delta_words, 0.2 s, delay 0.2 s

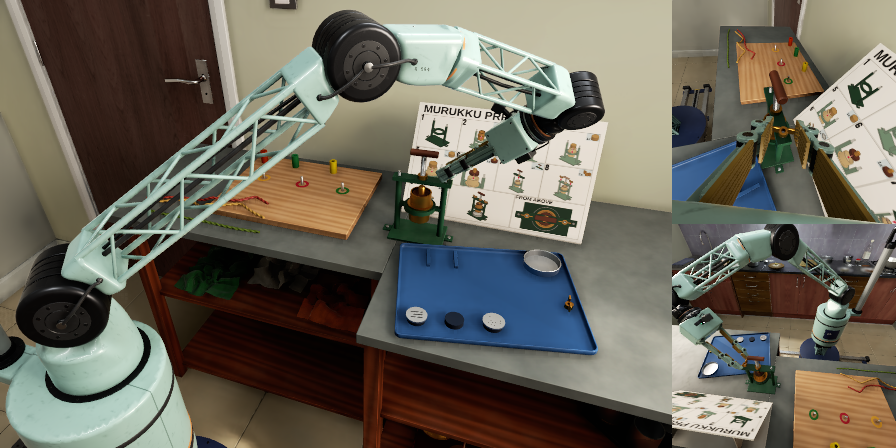R 271 588 1073, -56 68 47, 65 0 76, 39. Base. Camera 806, -2 57 82, 100 3 0

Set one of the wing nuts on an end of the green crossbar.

R left 1 down 4 open 10 B500500500
